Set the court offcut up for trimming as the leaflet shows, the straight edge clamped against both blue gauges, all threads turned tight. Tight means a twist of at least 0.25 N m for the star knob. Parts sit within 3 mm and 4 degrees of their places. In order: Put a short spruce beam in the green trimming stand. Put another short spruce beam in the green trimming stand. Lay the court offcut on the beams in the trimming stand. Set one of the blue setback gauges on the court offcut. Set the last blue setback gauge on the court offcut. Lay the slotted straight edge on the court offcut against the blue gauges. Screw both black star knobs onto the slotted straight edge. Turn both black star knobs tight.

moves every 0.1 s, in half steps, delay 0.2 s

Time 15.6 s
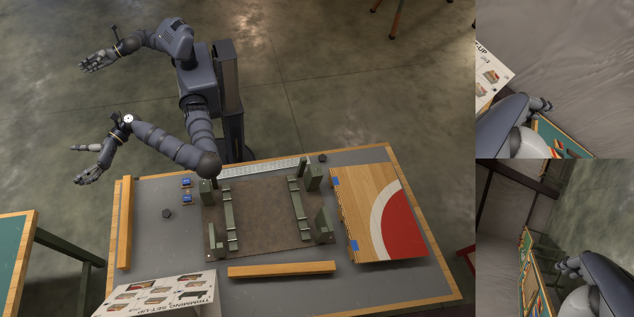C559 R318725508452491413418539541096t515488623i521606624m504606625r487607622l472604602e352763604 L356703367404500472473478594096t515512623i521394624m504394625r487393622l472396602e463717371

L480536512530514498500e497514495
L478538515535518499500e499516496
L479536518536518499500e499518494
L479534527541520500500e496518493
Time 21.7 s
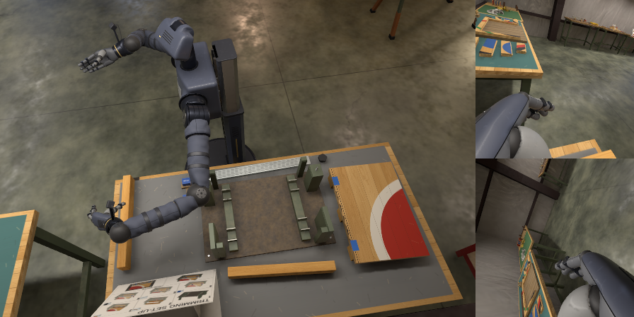C559 R318725508452491413418538541096t515488623i521606624m504606625r487607622l472604602e352763604 L353777359490564576599500513096t515512623i521394624m504394625r487393622l472396602e448764365

Le509464494
Le505468495
L502500500
hold
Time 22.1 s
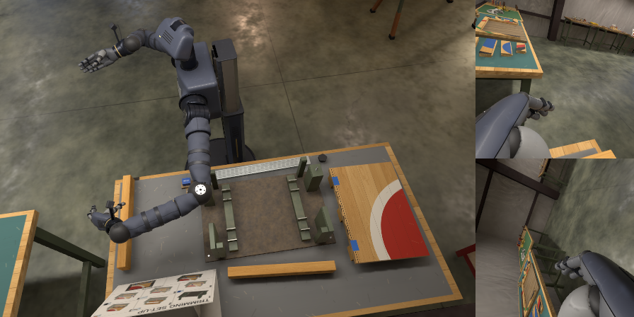C559 R318725508452491413418539541096t515488623i521606624m504606625r487607622l472604602e352763604 L353777359490564576599500513096t515512623i521394624m504394625r487393622l472396602e450756364

hold
hold
L500516500498500498500t500496501i500504501m500504500r500504500l500503502
L498534502494500499500t500489501i500512501m500512500r500512500l500509505
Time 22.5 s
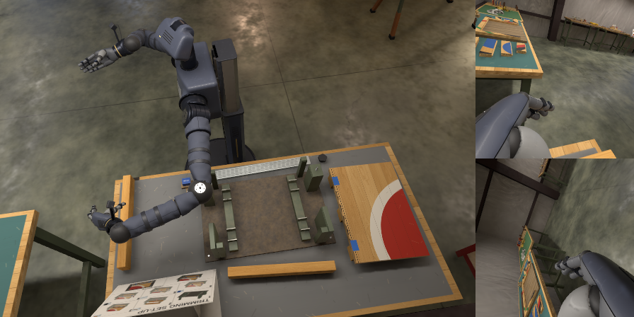C559 R318725508452491413418539541096t515488623i521606624m504606625r487607622l472604602e352763604 L354777359489564576599500514096t515512623i521394624m504394625r487393622l472396602e451755364

L499552504491500498500i500512501m500512500r500512500
L501564504489500498500t500487500i500512500m500512500r500512500l501509504
L500562502489500498500t500488500i500511500m500512500r500512500l501510503
L500556502489500498500t500495500i500502500m500501500r500506500l500506502
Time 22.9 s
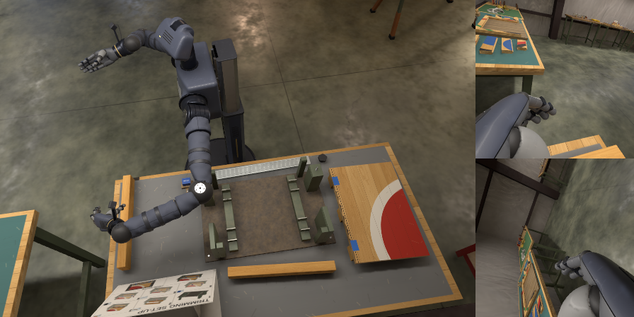C559 R318725508452491413418539541096t515488623i521606624m504606625r487607622l472604602e352763604 L353786359490568573599500514081t515502624i521406626m504405625r488405622l472404607e452756364

L499558504489500498500t500484500i500508500m500505500r500506500l500506501
L499562504489500498500t500498500i500500499m500501500r500503500
L500552502490500500500t500486500i500507500m500506500
L500536502494500499500t500503500i500501500m500503500
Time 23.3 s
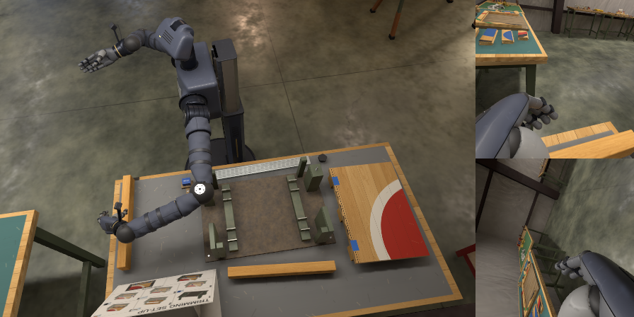C559 R318725508452491413418539541096t515488623i521606624m504606625r487607622l472604602e352763604 L353799360491574567599499514060t515488625i521415626m504412625r488414622l472413609e452758365

L500518500m500503500
L500504500498500500500i500499500
hold
hold
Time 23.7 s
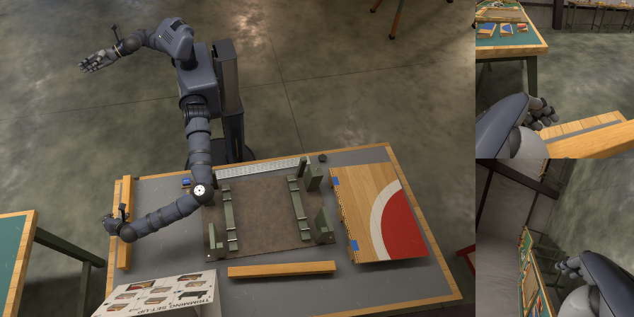C559 R318725508452491413418539541096t515488623i521606624m504606625r487607622l472604602e352763604 L353806360492576564599499513056t515488625i521417625m504416625r488416622l473414609e452760365

L500514502
L499530506
L500542508e498510502
L500544508
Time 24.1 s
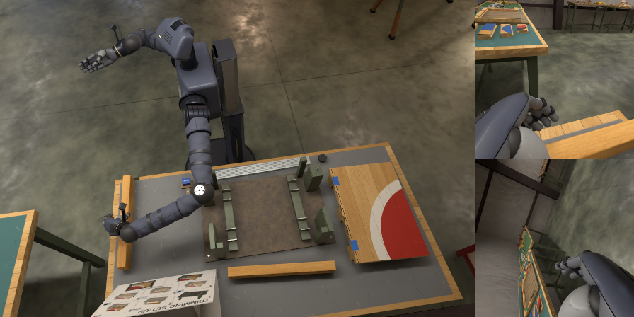C559 R318725508452491413418539541096t515488623i521606624m504606625r487607622l472604602e352763604 L353808360492577564599500513058t515489625i521417625m504417625r488416622l473414609e452761365

L500538508
L499532506t500496500i500504500m500504500r500504500l500505500
L499528506t500488500i500512500m500512500r500512500l500512500
L499524506i500512500m500512500r500512500l500512500
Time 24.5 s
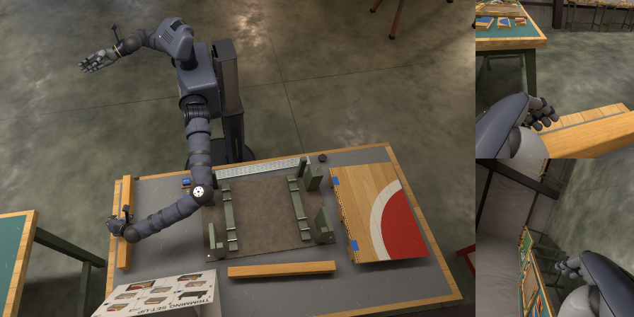C559 R318725508452491413418539541096t515488623i521606624m504606625r487607622l472604602e352763604 L353817362492577564599500513058t515489625i521417625m504417625r488416622l473414609e451764366

L501514504t500489500i500512500m500512500r500512500l500512500
Lt500498500i500506500m500505500r500505500l500505500
Lt500502500i500501500r500505500l500505500
Lt501488497i500507498m500503498r500502499l500504500
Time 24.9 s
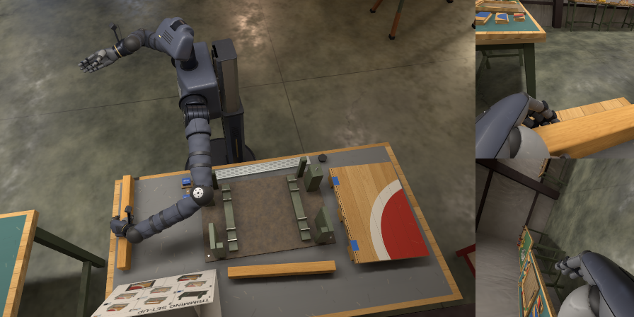C559 R318725508452491413418539541096t515488623i521606624m504606625r487607622l472604602e352763604 L353821363492577564599500513035t515480625i521430626m504429626r488429622l472429609e451766366

Lt502474492i500513496m500506497r500503499
Lt503464488i499517495m500509497r500504499l500502500
Lt503466488l500502500
Li499518495m500510498l500503500
Lm501510497
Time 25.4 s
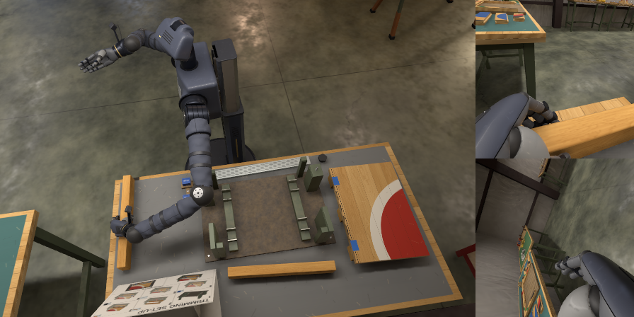C559 R318725508452491413418539541096t515488623i521606624m504606625r487607622l472604602e352763604 L353821363492577564599500513032t515478624i521431625m504431625r487431622l472431609e451766366

Lr501505499l501503499
L498496500t502468490m501509497l501503499
L498480500t501470490i500517495
L498460500500498500500t501471491i500516495m500508497r500504499l501502500
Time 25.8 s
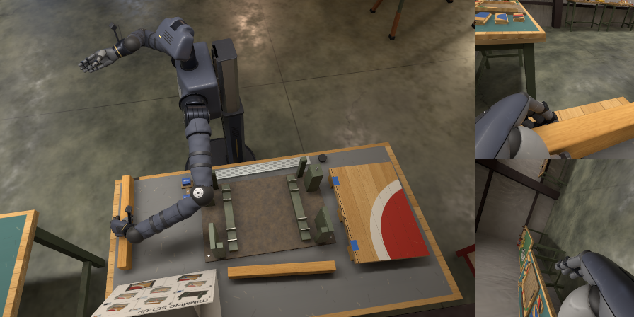C559 R318725508452491413418539541096t515488623i521606624m504606625r487607622l472604602e352763604 L353821363492577564599500513032t516478624i521431625m504431625r487431622l472432609e451766366

L493442504500494500500t500472491r500503499
L487432509500488500500t500473492i499515496
L475428519500480502500m500507498
L463434528500472500500t500474492i500514496
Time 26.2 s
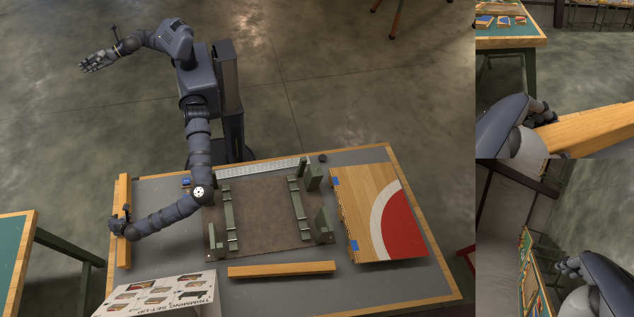C559 R318725508452491413418538542096t515488623i521606624m504606625r487607622l472604602e352763604 L352813364490577564599499516032t516478624i521431625m504431625r487432622l473433609e453759365

L455440531500466498500
L455444531498466500500
L461450530500466500500
L465454529500466500500
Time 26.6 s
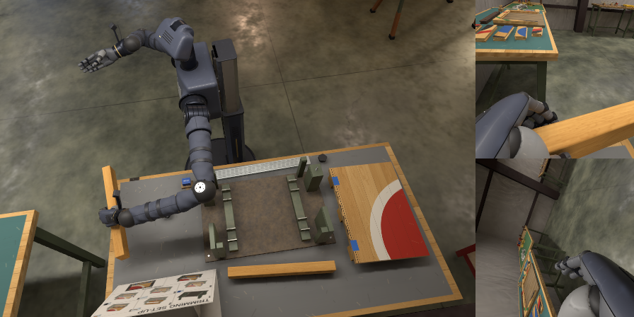C559 R318725508452491413418539542096t515488623i521606624m504606625r487607622l472604602e352763604 L343799369477577560593499537033t516478624i521431625m504431625r487432622l473433609e455751364

L471458528500464502500t500472492
L475464528500464502500
L480468524500464500500
L486474523502464500500
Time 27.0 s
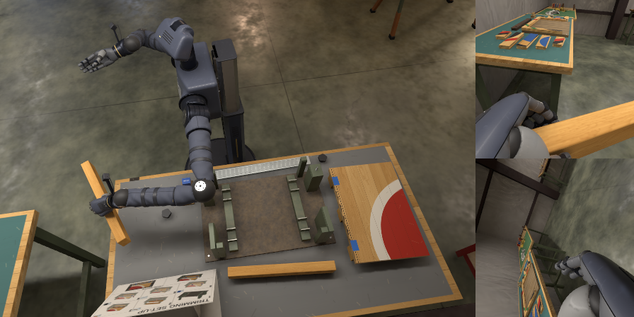C559 R318725508452491413418539542096t515488623i521606624m504606625r487607622l472604602e352763604 L335791375462577551580500560033t516479624i521431625m504431625r487431622l473433609e454751364

L494480520502464500500
L500484518500466500500
L502482518500466500500
L506480519500466500500
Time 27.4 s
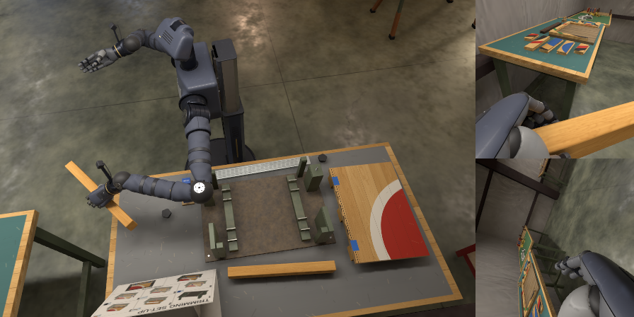C559 R318725508452491413418539541096t515488623i521606624m504606625r487607622l472604602e352763604 L332786380450577540562499579033t516479624i521431625m504431625r487431622l473433609e451756364

L512478520500472500500
L516476517500482500500
L510484510t500473492l500501500
hold
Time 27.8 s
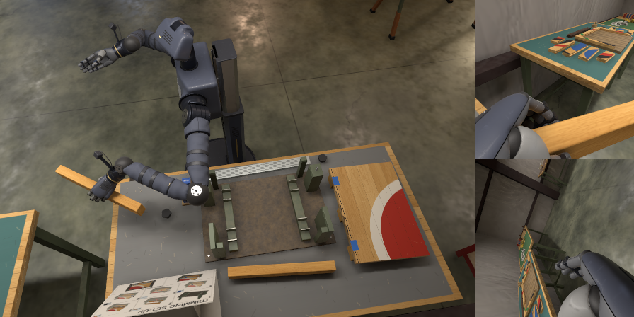C559 R318725508452491413418539541096t515488623i521606624m504606625r487607622l472604602e352763604 L333782383442577527542500591033t515479624i521431625m504431625r487431622l473433609e447760364

L502498500500500500500
hold
hold
hold
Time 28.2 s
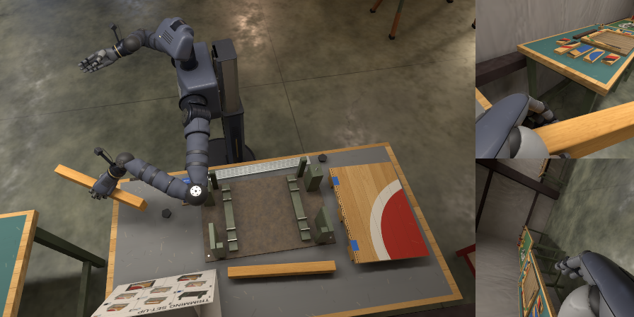C559 R318725508452491413418539541096t515488623i521606624m504606625r487607622l472604602e352763604 L334781384441577526541500591033t515479624i521431625m504431625r487431622l472432609e446760364

hold
R500496502 L500494502e498494500
R500484502e500484500 L500482502e500478500
R502468502e500470498 L502464502e502464500
R502454502e498456498 L502450500e502456500
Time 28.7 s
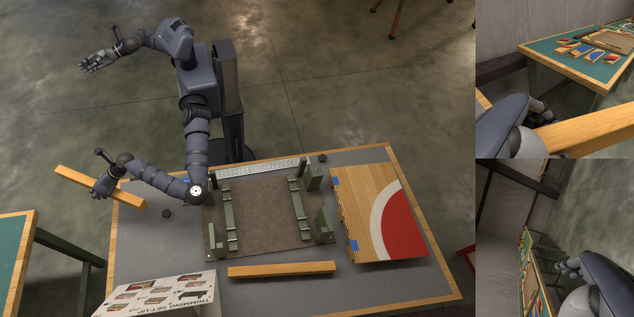C559 R318724508452491413418539542096t515488623i521606624m504606625r487607622l472604602e352762604 L334780384441577526541500591033t515479624i521431625m504431625r487431622l472432609e446758364

R502446502e495450497 L502442500e498456500
R500450500e495454497 L502448500e498458500
R500458500e500458498 L500456502e500458500
R502460502e500458500 L500458502e500456500
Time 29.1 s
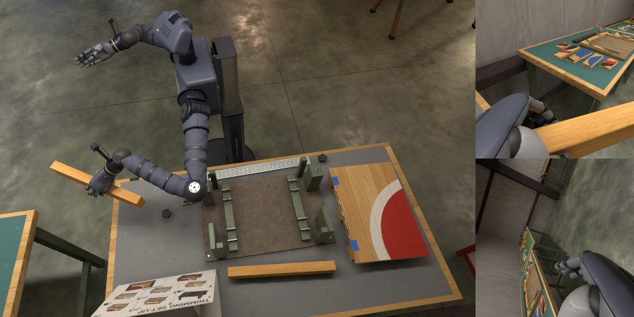C559 R318714508452491413418538542096t515488623i521606624m504606625r487607622l472604602e352752603 L334769384441576526541500591033t515479624i521431625m504431625r487431622l472432609e446749364

R502460502e500460500 L502458502e502460500
R502468502e503466504 L502464502e504462499
R500482502e505478505 L502480502e504470501
R500494502e505492503
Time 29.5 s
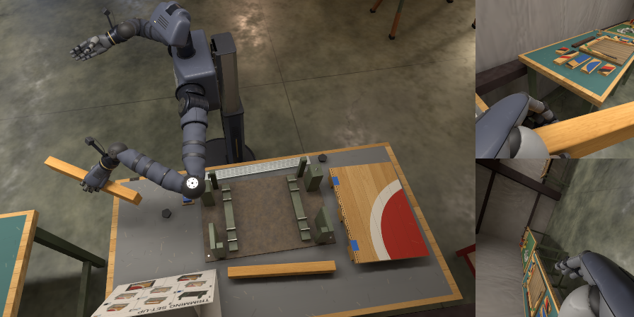C559 R318705508452491413418539542096t515488623i521606624m504606625r487607622l472604602e352743604 L334761384441577526541500591033t515479624i521431625m504431625r487431622l472432609e446740364

hold
L500496500
hold
hold
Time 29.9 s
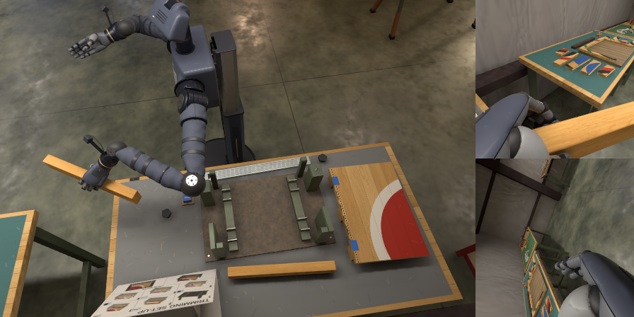C559 R318704508452491413418539542096t515488623i521606624m504606625r487607622l472604602e352742604 L334760384441577526541500591033t515479624i521431625m504431625r487431622l472432609e446738364

B497500503
B489500512
B478500525
R510496500 L512492500 B468499539
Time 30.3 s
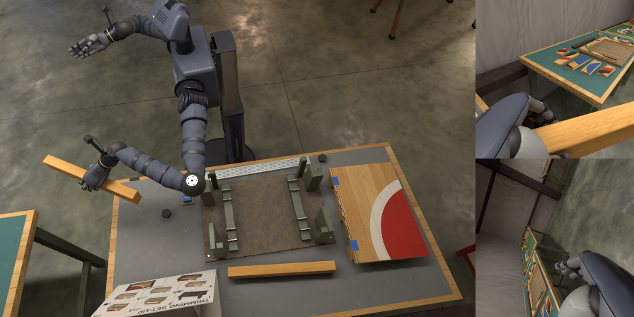C559 R319704507453492412417539540096t515488623i521606624m504606625r487607622l472604602e353742603 L336760383441577526540499592033t515479624i521431625m504431625r487431622l472432609e450738365

R514494499 B458498550
L512492498 B450497559
R506496501 B444497564
R503498504 B439496569
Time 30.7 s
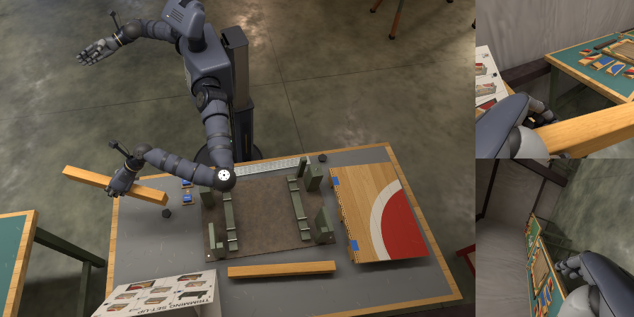C559 R337704493466492406412539528096t515488623i521606624m504606625r487607622l472604602e357742594 L373760373438577517526499597033t515479624i521431625m504431625r487431622l472432609e487738372

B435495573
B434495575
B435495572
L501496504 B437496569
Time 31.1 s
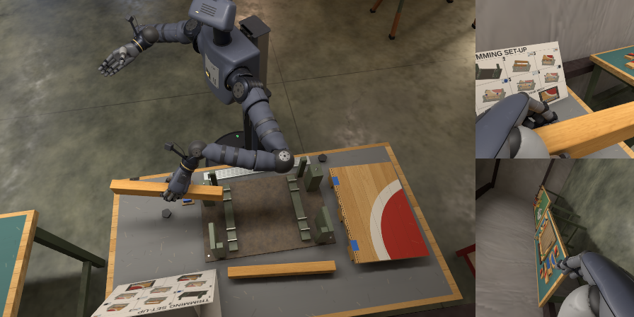C559 R369704478488491401408538508096t515488623i521606624m504606625r487607622l472604602e365742581 L430760370436577503504500600033t515479624i521431625m504431625r487431622l472432609e542737394

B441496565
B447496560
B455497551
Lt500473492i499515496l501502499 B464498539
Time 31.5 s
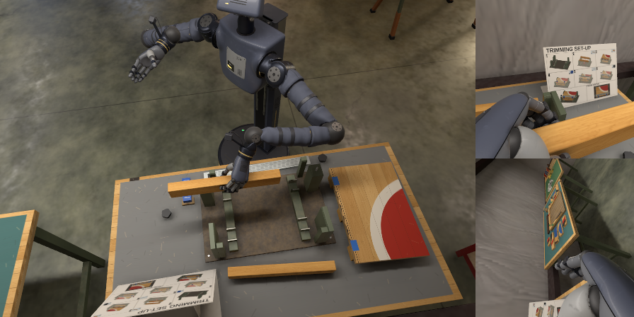C559 R401704472509491401408538489096t515488623i521606624m504606625r487607622l472604602e376742571 L484759378436576489483500599033t515478624i521431625m504431625r487432621l472432609e588737424

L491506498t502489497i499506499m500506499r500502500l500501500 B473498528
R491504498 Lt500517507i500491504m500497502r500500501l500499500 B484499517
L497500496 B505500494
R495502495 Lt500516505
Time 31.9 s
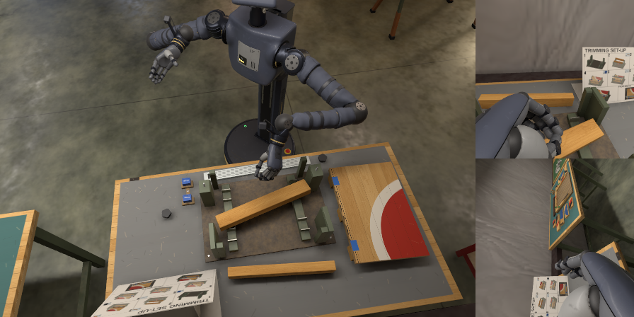C559 R416703472518491402410538480096t515488623i521606624m504606625r487607622l472604602e382742568 L507759386438576483474500597000t515456619i520443623m504439624r488435621l473434609e606738442

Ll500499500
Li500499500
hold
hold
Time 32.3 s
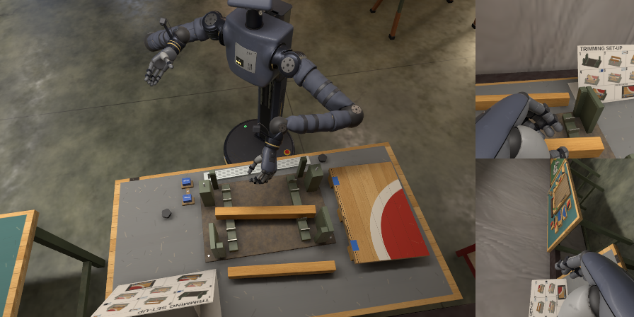C559 R411705470516492402410539482096t515488623i521606624m504606625r487607622l472604602e380742568 L500760383438577485476499597022t515471624i521435626m504435625r488434622l473432609e602737438

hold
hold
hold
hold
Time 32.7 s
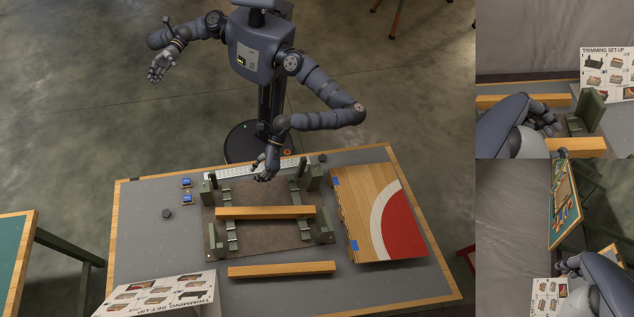C559 R412704471516491402410539482096t515488623i521606624m504606625r487607622l472604602e380742568 L502759384438577485476500597022t515472624i521435626m504435625r488434622l473432609e603737438

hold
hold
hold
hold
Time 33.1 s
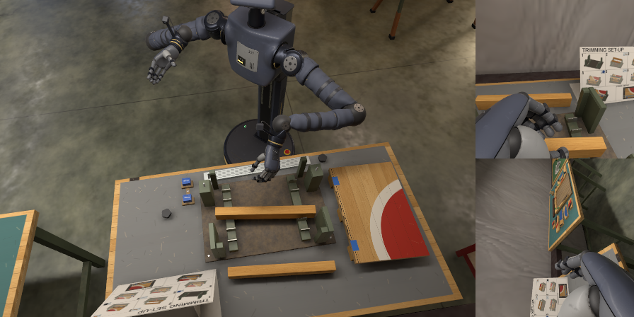C559 R413704472516491402409538482096t515488623i521606624m504606625r487607622l472604602e380742568 L503759384438577485476500597022t515472624i521435626m504435625r488434622l473432609e603737438

hold
L507518496t500505500i500495500m500495500r500495500l500495500
L514538489500502500500t500513500i500487500m500487500r500487500l500488500
L521562482500504500500t500517500i500483500m500486500r500487500l500485500
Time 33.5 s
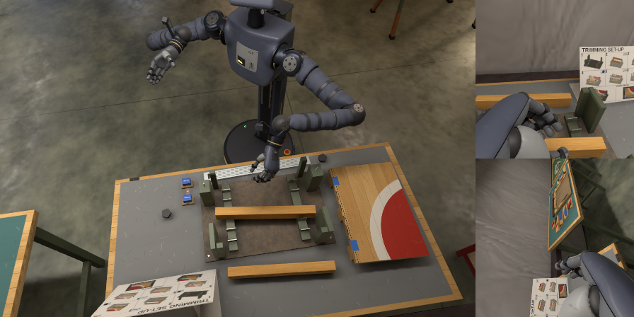C559 R413704471516491402410539482096t515488623i521606624m504606625r487607622l472604602e380742568 L503760384438577485476500597024t515472624i521434626m504434625r488433622l473431609e603737438

L528578476500506500500m500487500r500488500
L531590473500506500500r500492500
L532594469500506500500t500503500l500496500
L532594467500508500500
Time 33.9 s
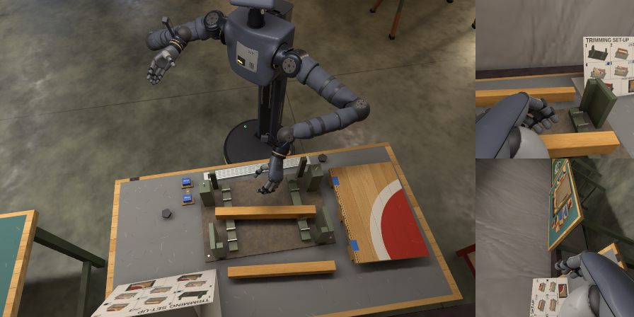C559 R413704471516491402410539482096t515488623i521606624m504606625r487607622l472604602e380742568 L508777379437577487480500598056t515488624i521418626m504418626r488418622l473417609e607734442

L530586465500512500500
L521564463500518500500
L515538462500520500500
L516504470498516500500
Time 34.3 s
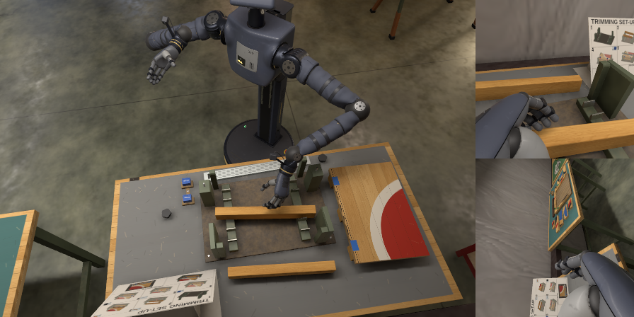C559 R413704471516491402410539482096t515488623i521606624m504606625r487607622l472604602e380742568 L514795372436577494490499599058t515490624i521417626m504417625r488416622l473414609e607737442

L517484482498512500500
L513484491
L504492497
hold
